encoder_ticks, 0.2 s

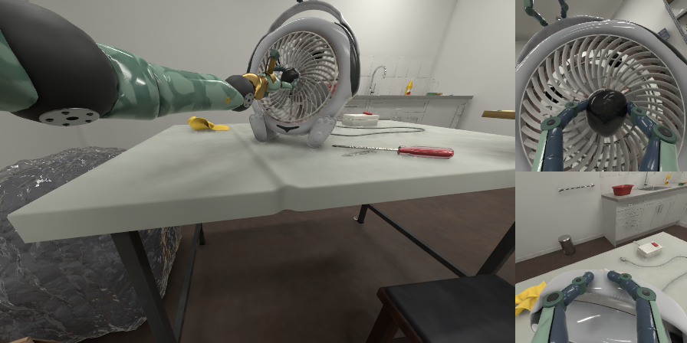R joints 106 10 -24 40 1 -70 116, 681 -245 1112, 86 -34 -38, -38 -92 -3, 13, tips 0 -13 96, 0 11 96. L joints 82 -4 -73 47 -137 -18 -103, 603 -181 935, 55 -79 28, -57 -60 -57, 35, tips 0 29 96, 0 -16 96. Torso joints 215. Head -10 23. Camera 130 -17 878, 90 -17 -39, -18 -98 0
3255,2166,1771,2504,2061,1249,3369,13,0,-13,96,0,11,96,2978,2006,1214,2584,484,1844,873,35,0,29,96,0,-16,96,215,1930,2309

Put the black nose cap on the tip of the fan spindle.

3246,2166,1768,2503,2065,1240,3362,12,0,-12,96,0,11,97,2983,1999,1208,2570,484,1838,881,21,0,22,96,0,-3,92,214,1930,2309
